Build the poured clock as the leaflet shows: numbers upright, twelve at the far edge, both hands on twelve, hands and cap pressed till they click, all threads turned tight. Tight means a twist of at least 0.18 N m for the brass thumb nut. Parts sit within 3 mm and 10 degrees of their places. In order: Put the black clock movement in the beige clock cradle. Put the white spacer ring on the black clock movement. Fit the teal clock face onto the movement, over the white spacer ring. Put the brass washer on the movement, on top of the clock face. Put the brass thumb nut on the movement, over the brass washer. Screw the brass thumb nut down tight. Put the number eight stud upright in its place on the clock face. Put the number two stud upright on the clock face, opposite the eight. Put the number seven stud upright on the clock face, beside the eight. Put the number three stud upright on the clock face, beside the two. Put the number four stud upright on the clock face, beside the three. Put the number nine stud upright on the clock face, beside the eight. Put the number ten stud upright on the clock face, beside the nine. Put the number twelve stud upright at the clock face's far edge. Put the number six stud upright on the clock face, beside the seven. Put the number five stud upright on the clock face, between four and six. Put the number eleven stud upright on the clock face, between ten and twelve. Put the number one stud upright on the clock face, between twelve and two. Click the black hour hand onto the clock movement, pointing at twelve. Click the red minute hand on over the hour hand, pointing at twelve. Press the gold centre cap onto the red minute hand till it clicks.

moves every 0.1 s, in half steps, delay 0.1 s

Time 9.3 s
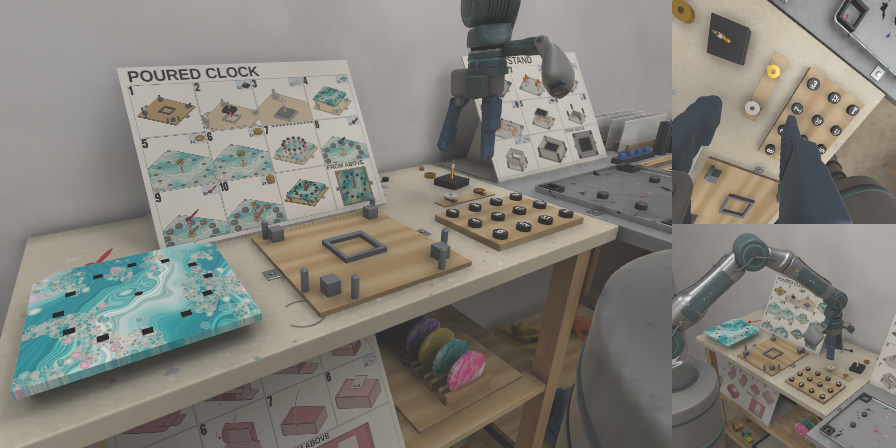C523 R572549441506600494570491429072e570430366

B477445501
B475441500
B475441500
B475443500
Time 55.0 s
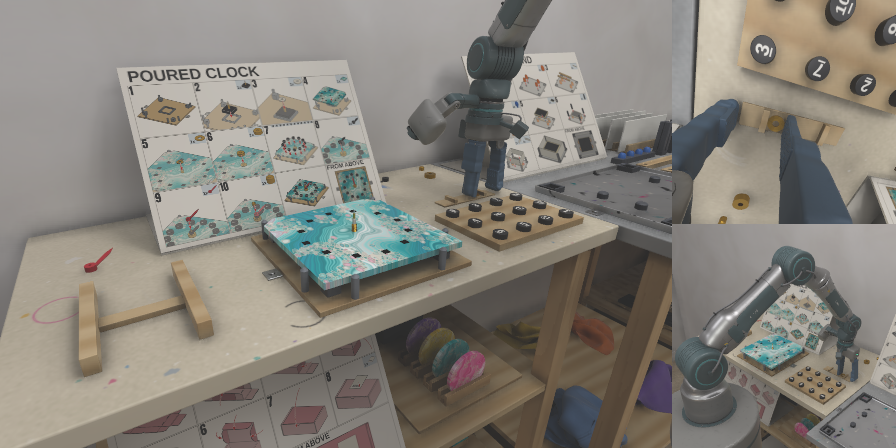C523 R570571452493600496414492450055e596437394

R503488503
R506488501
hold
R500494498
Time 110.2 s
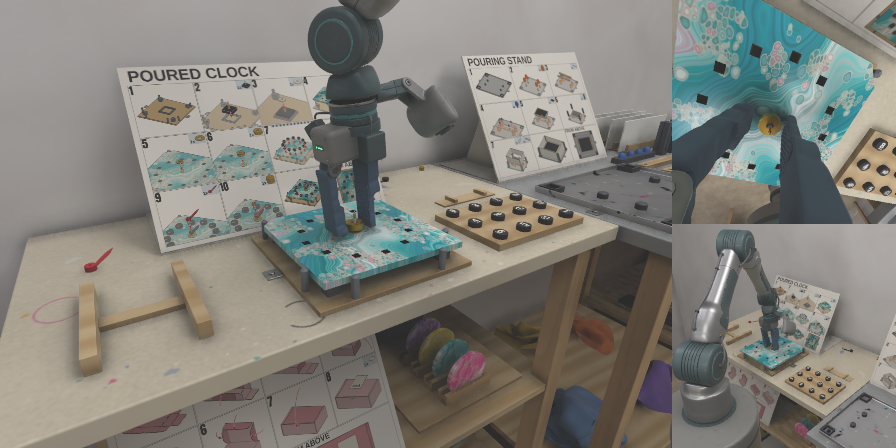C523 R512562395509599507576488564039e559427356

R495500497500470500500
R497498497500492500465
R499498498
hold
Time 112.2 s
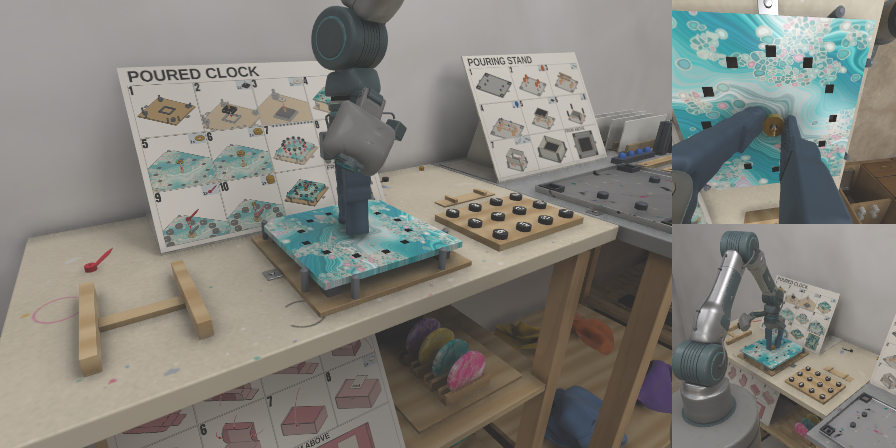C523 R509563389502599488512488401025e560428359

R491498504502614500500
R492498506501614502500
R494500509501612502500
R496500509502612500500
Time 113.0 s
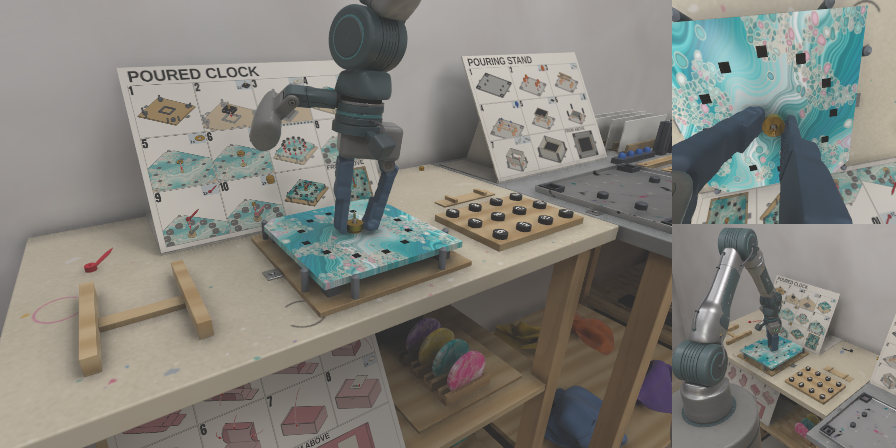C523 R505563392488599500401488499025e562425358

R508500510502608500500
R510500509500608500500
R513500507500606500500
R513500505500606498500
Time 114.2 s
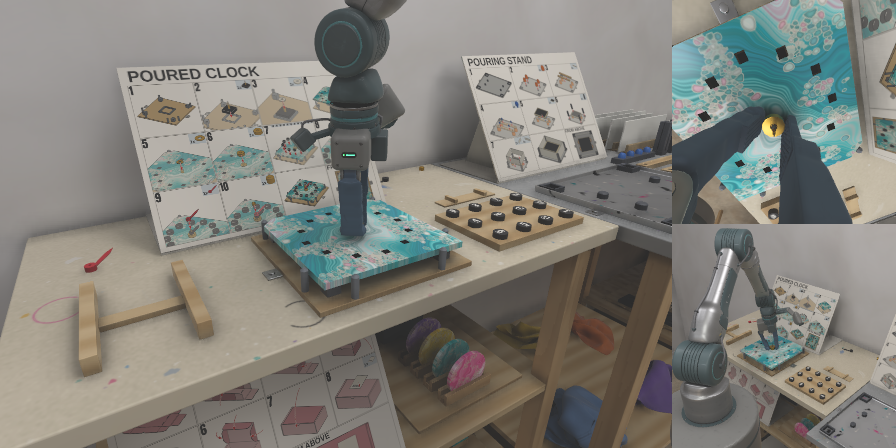C523 R509563395502599512515488598025e559426355

R502500499500500500514
hold
hold
hold
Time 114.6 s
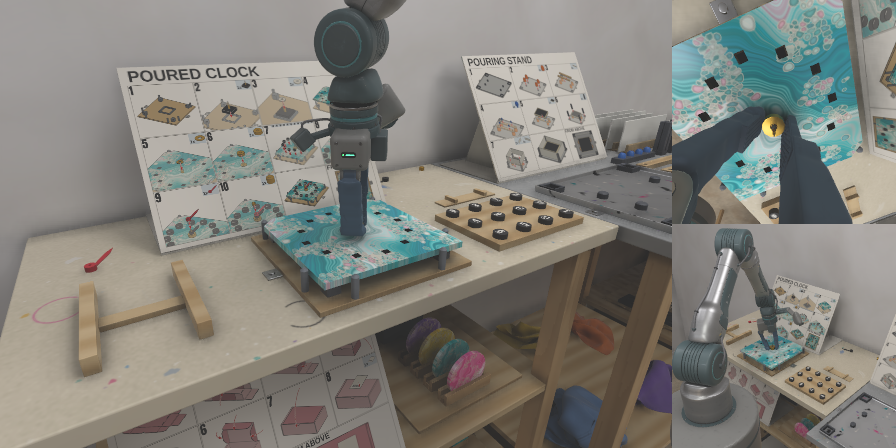C523 R509563395502599512515488598030e559426355

hold
hold
R500498498500496500500
R500498500500492500500
R499496504502484500500
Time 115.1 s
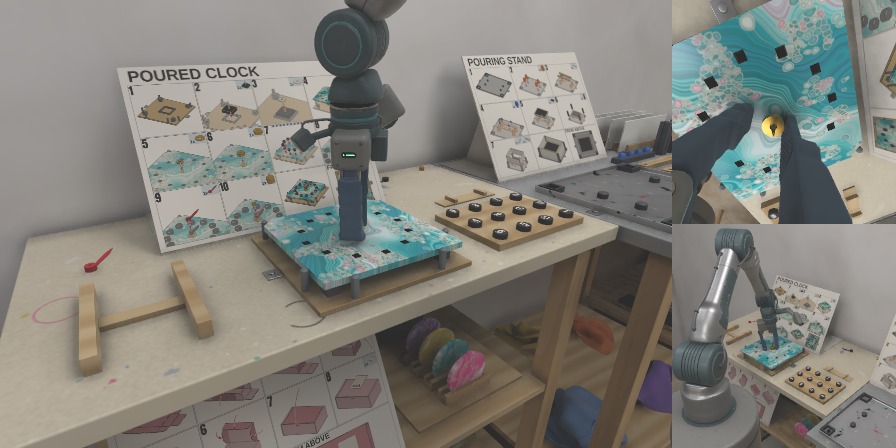C523 R509563396502599512515488598039e559426355

R497496505502460500500
R493494504500432500500
R488496499500408500500
R487496495500396502500
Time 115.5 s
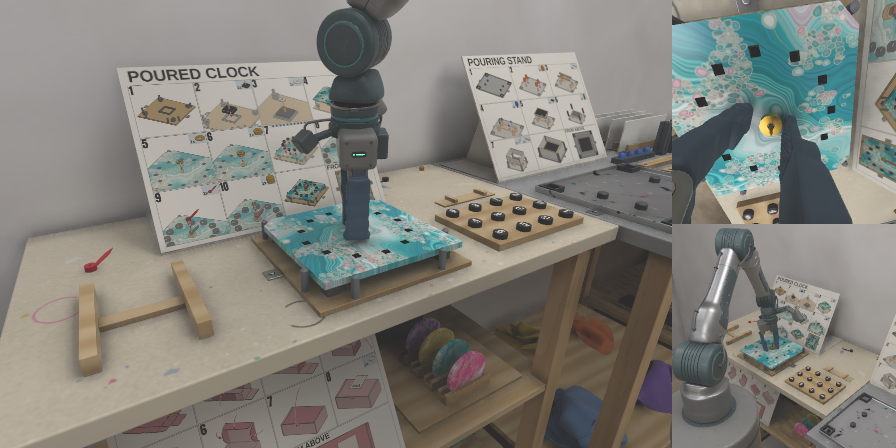C523 R508563396499599512486488598039e560426355

R488498491500390502500
R488496489500390500500
R491498485500390500500
R494498482498388501500
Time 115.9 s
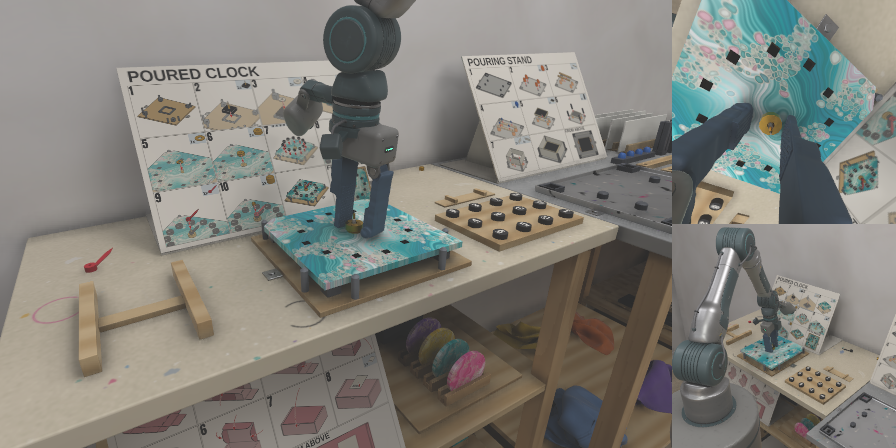C523 R505562395491599508420488559039e561425356

R499498481498386501500
R501498482500384502500
R504498483500384500500
R511496482498384500500
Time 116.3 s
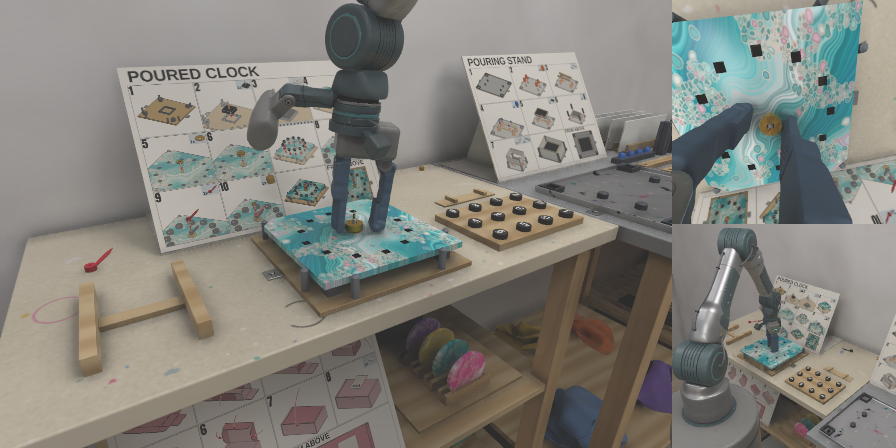C523 R504562391488599498403488480039e562425357

R514496485498384500500
R516498487498384500500
R517498490498384500500
R518498492498384500500
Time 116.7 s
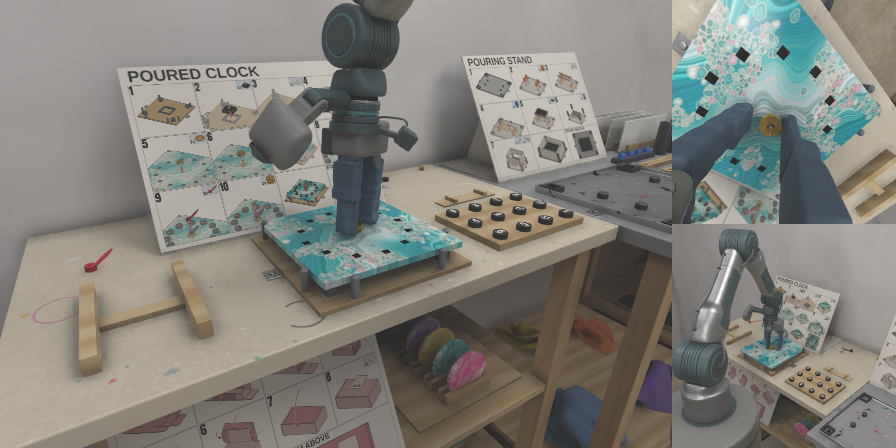C523 R506562388494599490452489413039e561427358

R521498497498384500500
R520498503500384500500
R519498507500384500500
R518498509500384498500
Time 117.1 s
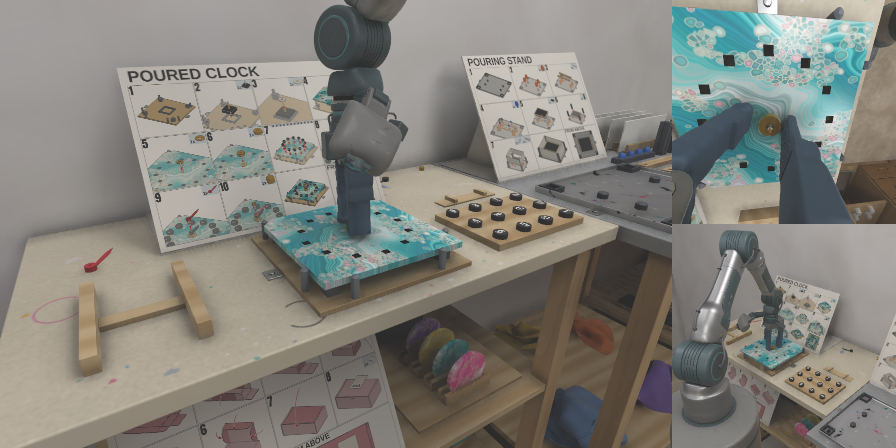C523 R510562388504599489535488407039e560428358

R514498512500384498500
R511496513500384498500
R508496517500386498500
R504496517500386500500
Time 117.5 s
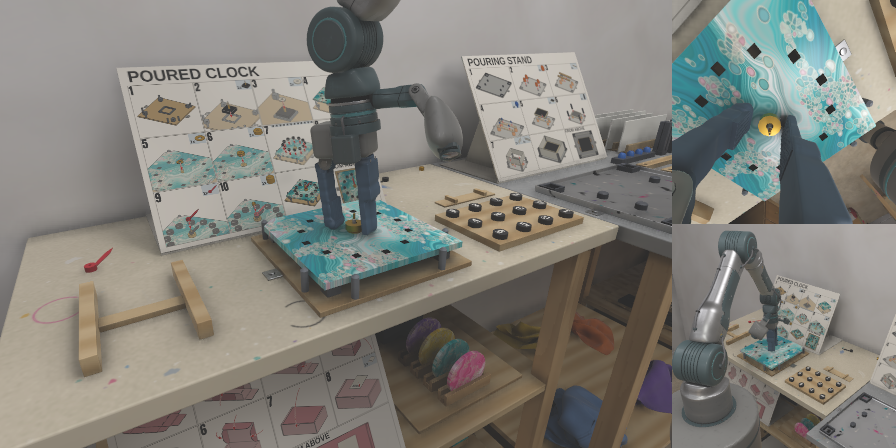C523 R513562390511599496593488466039e559428357

R500498516500384500500
R496498515502386500496
R493498513502402500500
R492498506502422500500
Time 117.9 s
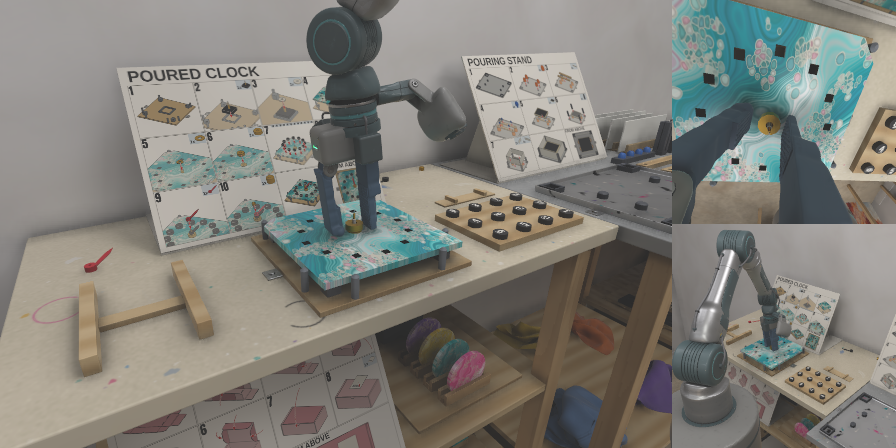C523 R513562394511599506587488548038e559427356

R494500500500452500500
R497500497500480500465
R497500497
hold
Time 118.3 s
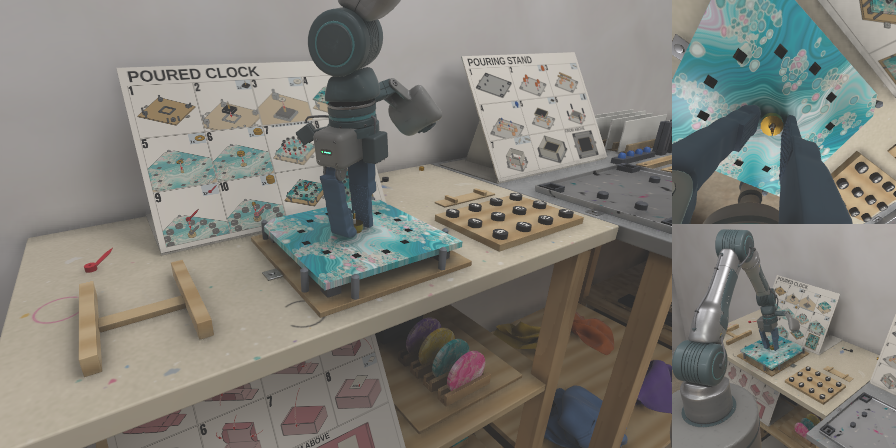C523 R511563395508599509561488578026e559427355

hold
R502498499
R505498497500514500500
R505498495500534500500
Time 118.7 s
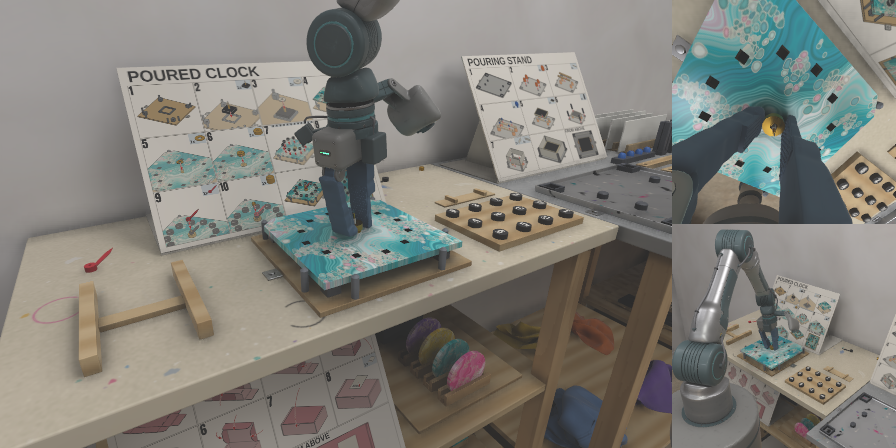C523 R511563395508599509562488577026e558427355

R506498493500564500500
R507498489500592500500
R507498487500608500500
R503498486500612500500
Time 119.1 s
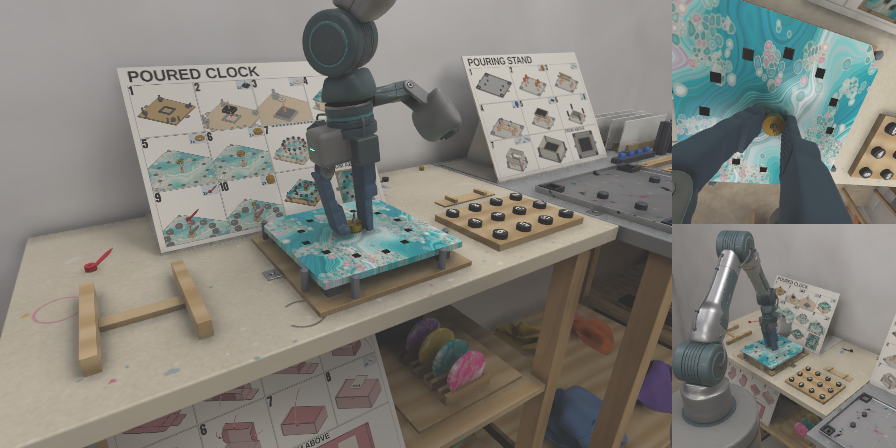C523 R512563393512599504593487534026e558428356

R501498488500612500500
R499498487500612500500
R497500489500612500500
R494500490500614502500
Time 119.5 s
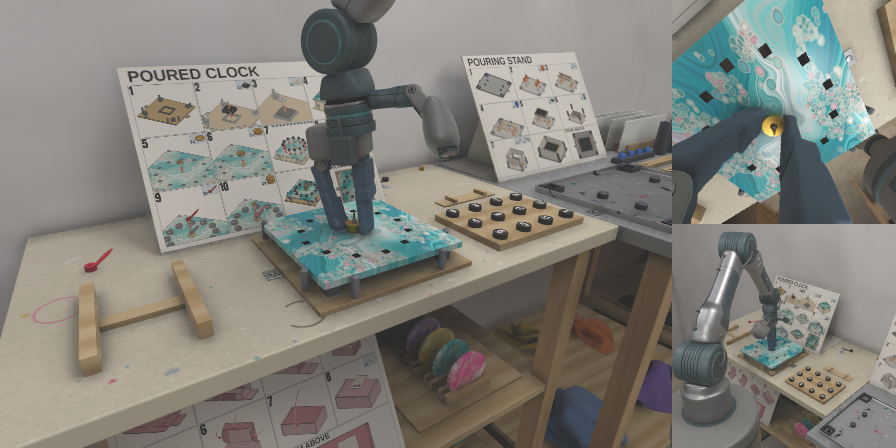C523 R511563390511599495588487454026e558429357

R494500492500614502500
R491500494500612500500
R490500498502612500500
R492500500502614500500
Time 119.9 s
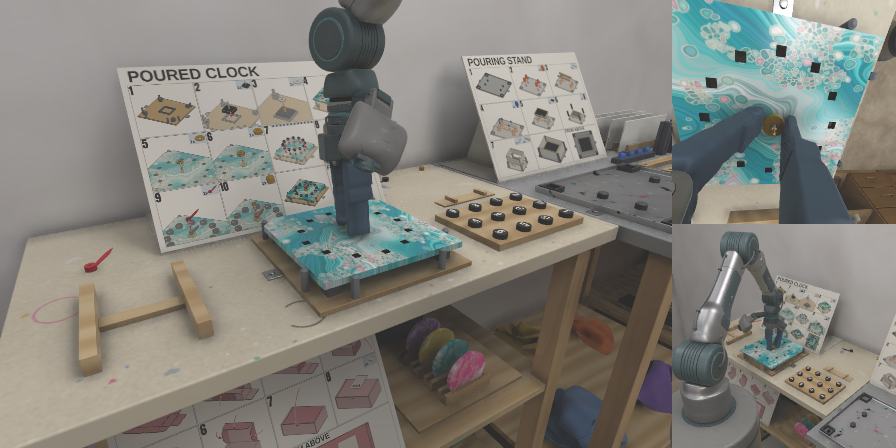C523 R509563389504599488525488404026e559429359

R491500502501614502500
R493500504501614502500
R494500507500614500500
R496500509500614500500
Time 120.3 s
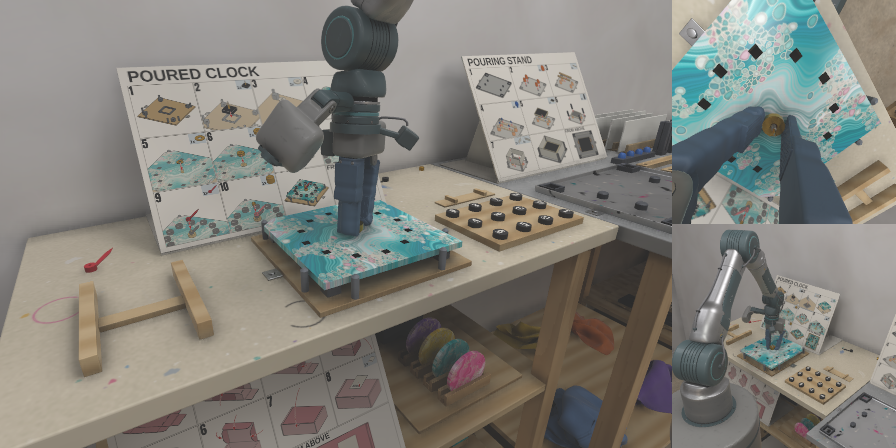C523 R506563389493599490444488418025e561427359

R498500510502612500500
R499500510502612500500
R503500511502612500500
R505500512502610500500
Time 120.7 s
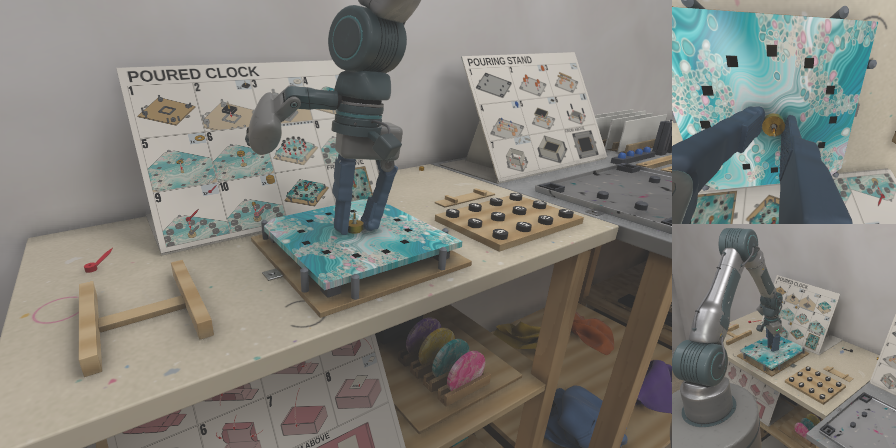C523 R505563392488599498402488487025e562426358

R508500510500608500500
R508500508500606500500
R511500507500606498500
R513500505502608499500
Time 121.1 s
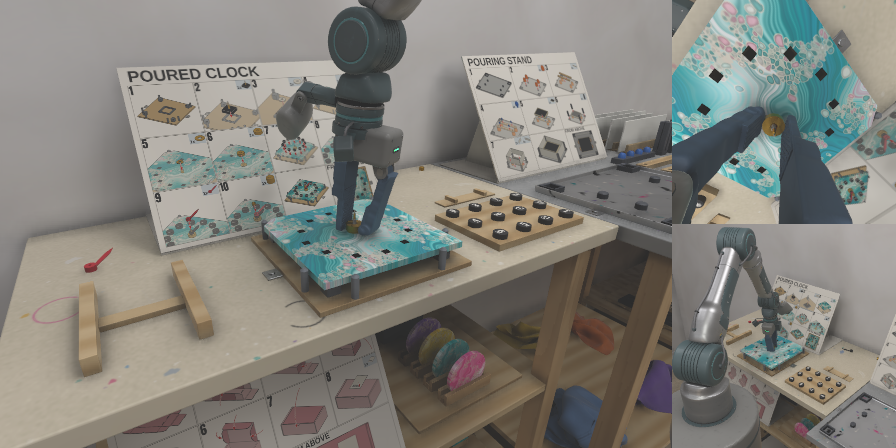C523 R506563394490599507422488561025e562425356

R514500503502608500500
R514500502500608500500
R513500499500594498500
R511500499500568498500
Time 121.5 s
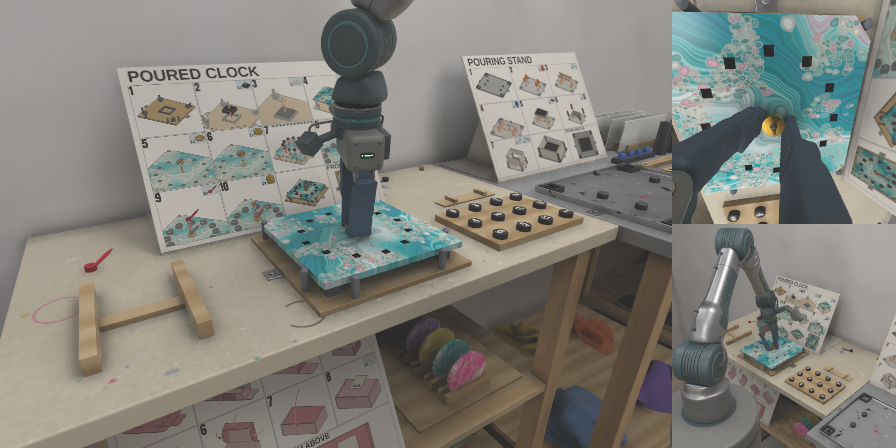C523 R508563395498599512489488599025e560425355

R507500498500540500500
R504500499500518500500
hold
hold
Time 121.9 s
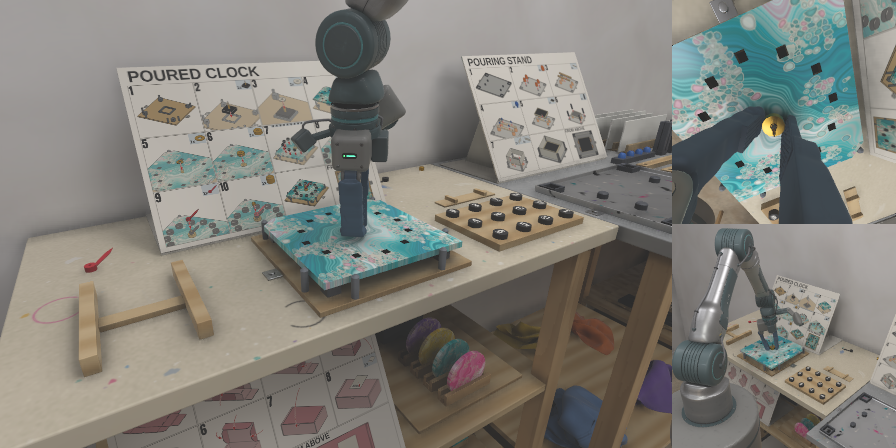C523 R509563395502599512515488598025e559426355

R500498498500498500513
hold
hold
R502500499
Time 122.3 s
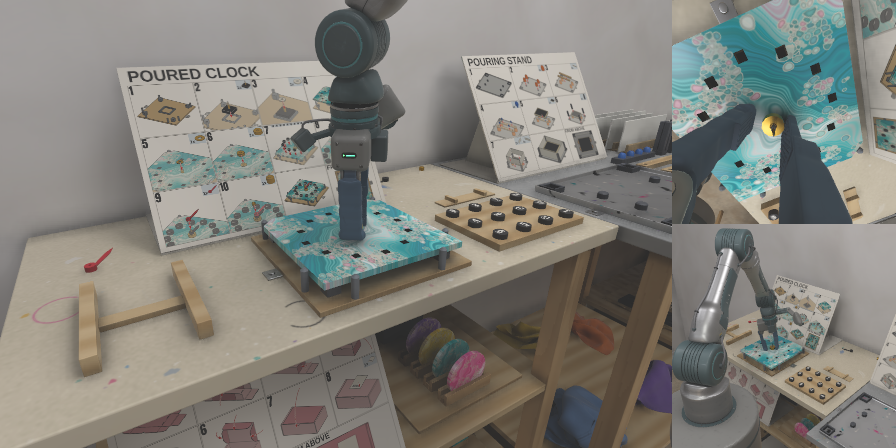C523 R509563395502599512515488598038e559426355

R502500499502498499500
R502498500502494499500
R501498502500486500500
R497496505500460500500
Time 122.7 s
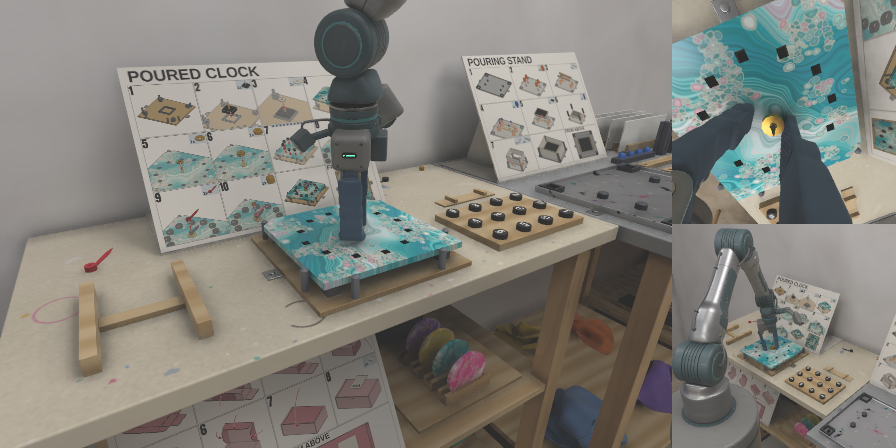C523 R509563396502599512512488598038e559426355

R493494504500434500500
R489494501500410500500
R487496495500396500500
R488498491500390502500
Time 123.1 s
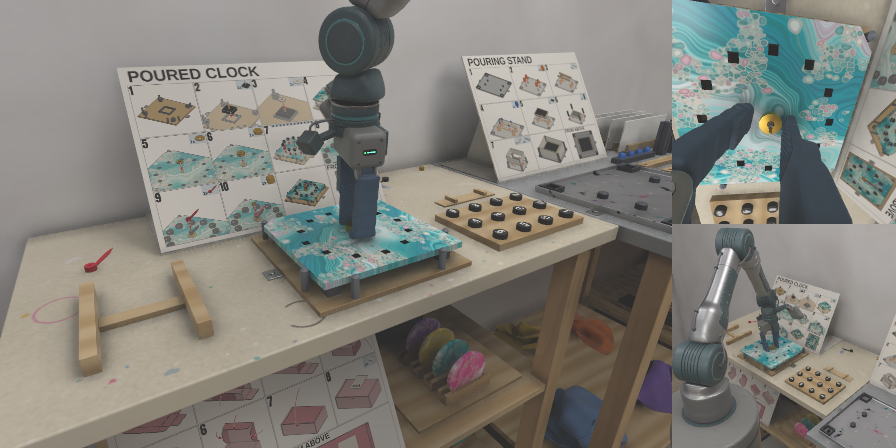C523 R507562396496599511461488591039e560425355

R488498489500390502500
R491498487500390502500
R494498484500390502500
R499498481500388500500
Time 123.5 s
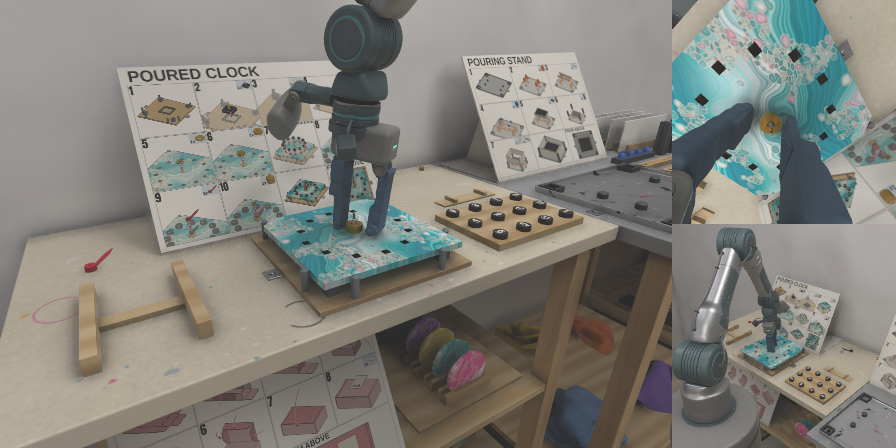C523 R504563394489599505407488534039e561425356

R503496480498384500500
R505496481498384500500
R508498484498384501500
R512498485498384501500
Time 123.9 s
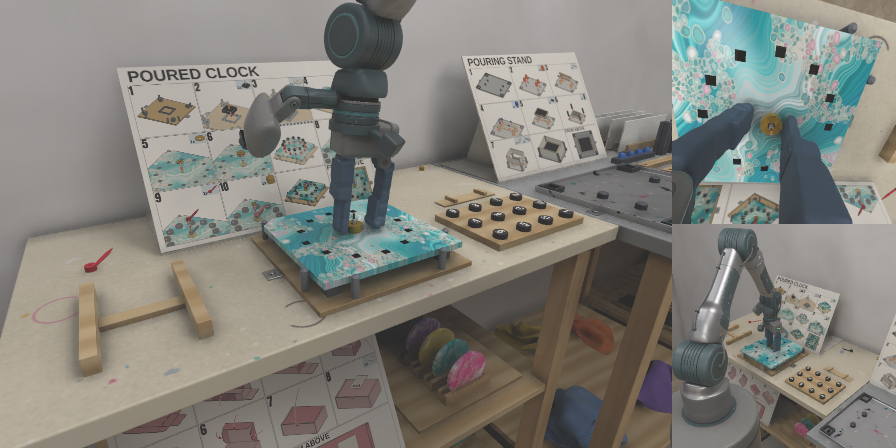C523 R505562390490599495413489452039e562425357

R516498487498384500500
R517498490500384500500
R518498494498384500500
R521498497498384500500
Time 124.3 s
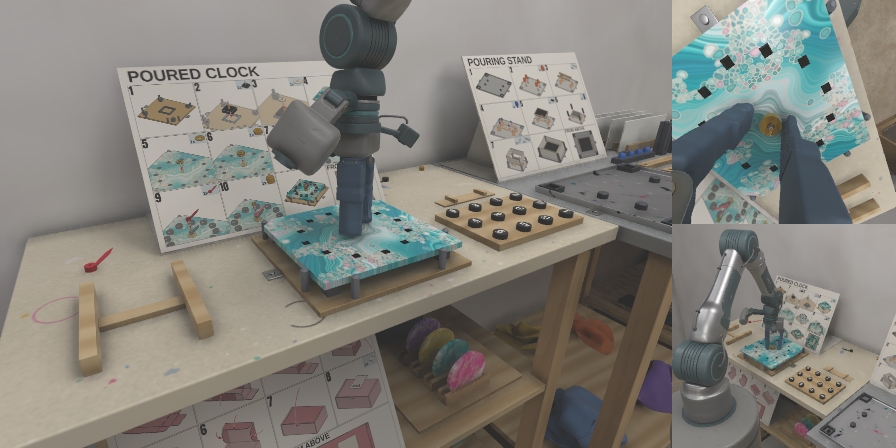C523 R508562388497599489480488403039e561427358

R520498501500384500500
R519496505500384498500
R516496508500384498500
R514498512500384498500
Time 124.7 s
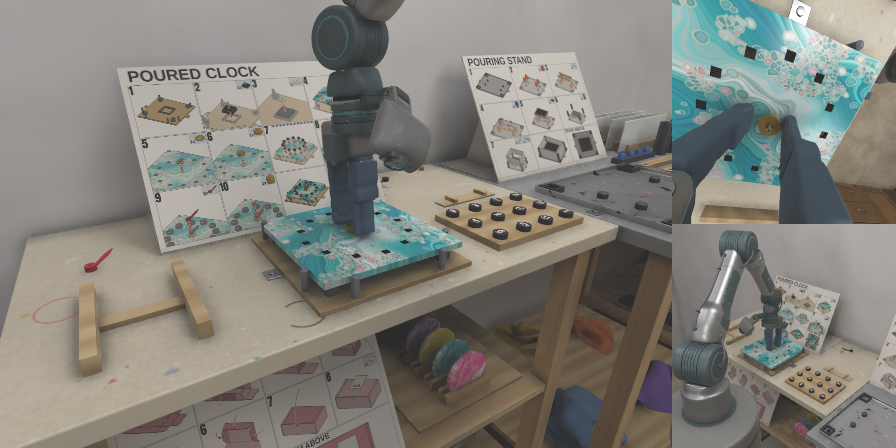C523 R511562388507599491561488421039e560428358

R511498513500384498500
R508498517500384500500
R504498517500384500500
R502498517500384500500
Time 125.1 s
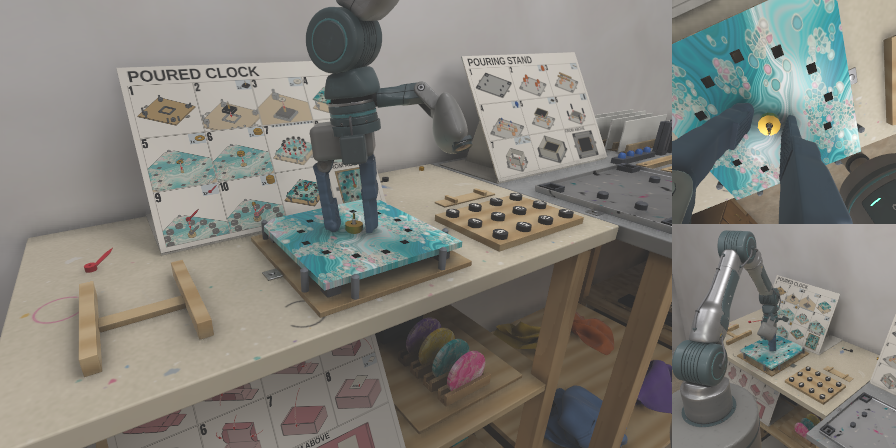C523 R513562392512599499599488495039e559428357

R496496515502386499496
R493498513502400500500
R490498506502420500500
R494500500500450500500
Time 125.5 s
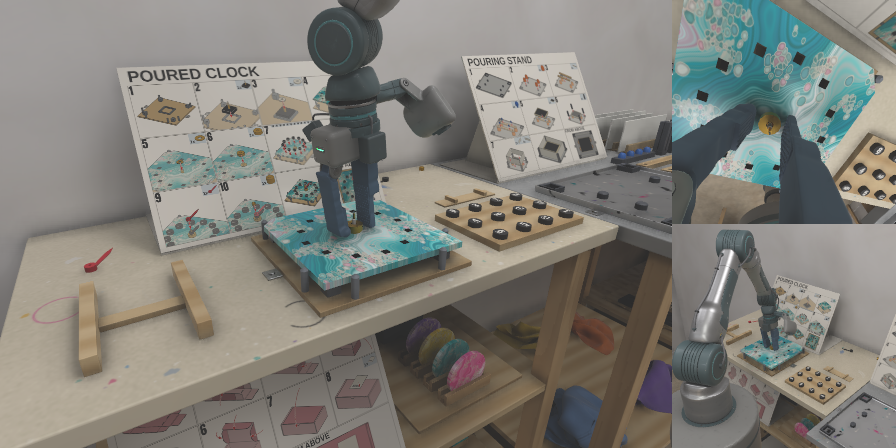C523 R512563395509599508573488567035e559427356

R497500497500478500465
R499500498
hold
hold
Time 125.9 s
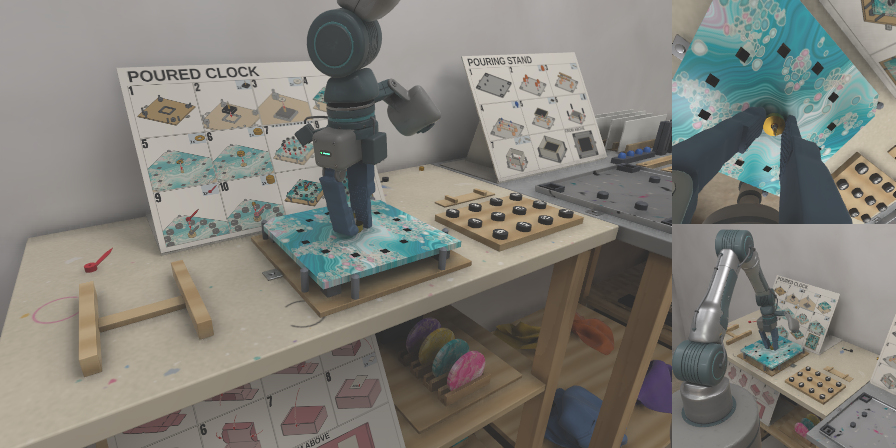C523 R511563395508599510561488578024e558427355

hold
R502498499500514500500
R505498497500532500500
R506498493500560502500
R506498491500588502500
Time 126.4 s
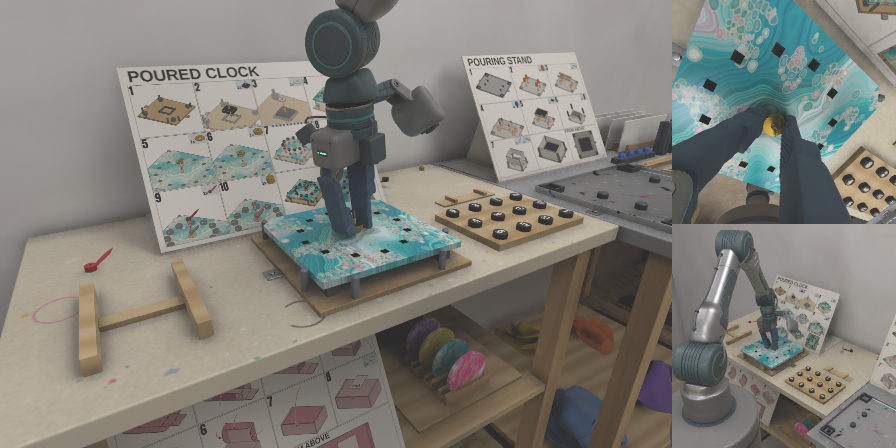C523 R511563394509599509570487571024e558427355

R507498487500606500500
R505498487500612500500
R503498486500612500500
R501498488500612500500
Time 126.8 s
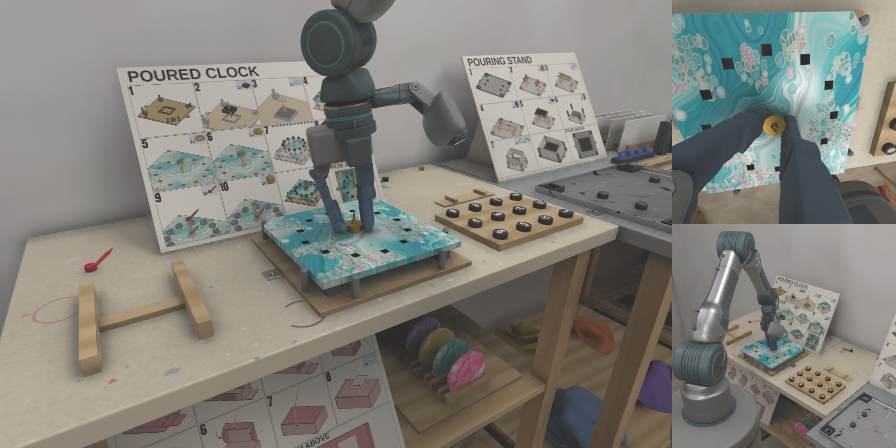C523 R512563392512599501599488506024e558429356

R499498489500614500500
R497498489500614500500
R494498490500612502500
R494498492500612502500
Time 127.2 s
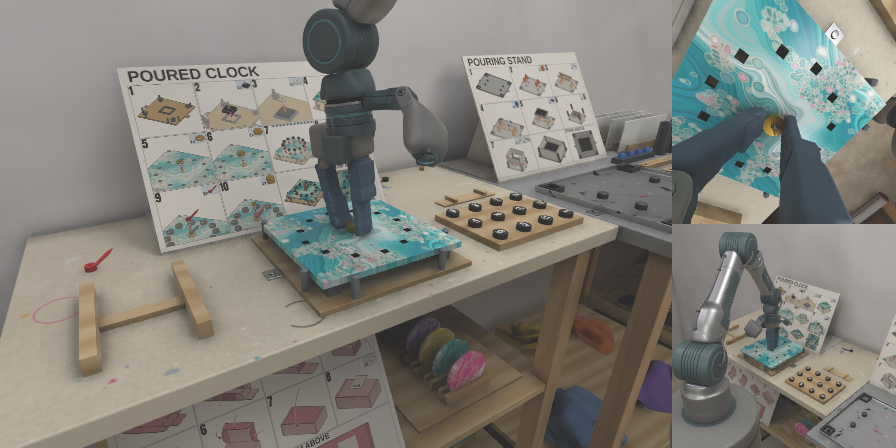C523 R511563390509599492571488430024e558429358

R491498496500614500500
R490498499500614500500
R491498502502614500500
R491498504502614500500
